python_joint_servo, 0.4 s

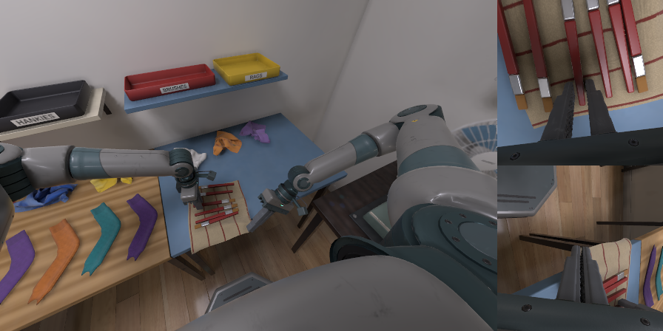R joints 77 61 -123 132 84 -22 -115, 334 -129 29, -11 72 -69, 18 70 69, 2. L joints 86 18 -112 107 79 -69 -11, 511 31 17, 0 0 -100, -98 22 0, 18. Torso joints 709. Base. Head -23 49. Camera 127 -32 650, 60 -25 -76, -38 -92 0
right.servo_j([1.350, 1.061, -2.148, 2.312, 1.468, -0.380, -2.003])
right.gripper.move(0.002)
left.servo_j([1.508, 0.316, -1.960, 1.871, 1.379, -1.205, -0.184])
left.gripper.move(0.018)
torso.move(0.709)
base.move(0.000, 0.000, 0.000)
head.move(-0.395, 0.858)

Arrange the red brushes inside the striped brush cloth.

right.gripper.move(0.000)
left.servo_j([1.529, 0.323, -1.946, 1.891, 1.399, -1.221, -0.181])
left.gripper.move(0.026)
